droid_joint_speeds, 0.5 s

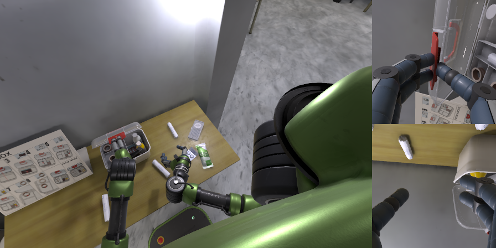R joints -45 -26 114 -70 -88 -29, 417 -150 172, 82 -3 -58, -7 99 -14, 63, tips 0 -41 146, 12 40 147, -12 40 147. L joints -32 -8 117 -17 -78 30, 547 45 265, 96 -2 -26, -26 1 -96, 0, tips 0 9 145, 12 -7 147, -12 -7 147. Torso joints 704. Base. Camera 91 -36 947, 47 -28 -84, -51 -86 0

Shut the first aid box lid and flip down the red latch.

[0.00, 0.00, 0.00, 0.00, 0.00, 0.00, 0.49, 0.000, 0.000, 0.000, 0.000, 0.000, 0.000, 0.000, 0.000, 0.000, -0.34, -0.27, -0.58, -0.88, 0.86, 1.08, 1.00, 0.000, 0.000, 0.000, 0.000, 0.000, 0.000, 0.000, 0.000, 0.000, 0.000, 0.000, 0.000, 0.000]
